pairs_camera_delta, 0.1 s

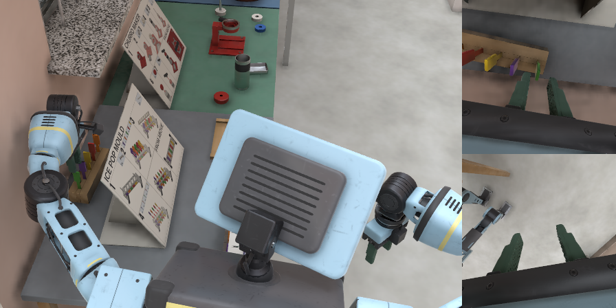R 360 237 1408, -1 73 68, 76 -43 48, 54. L -452 29 1675, -3 74 68, -18 66 -73, 28. Base. Camera 1316, 2 -73 -68

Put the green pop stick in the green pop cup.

R: position x=+0 y=+0 z=+0 | L: position x=+0 y=+1 z=+1 grip=-6 | base forward=+0 left=+0 turn_left=+0.0
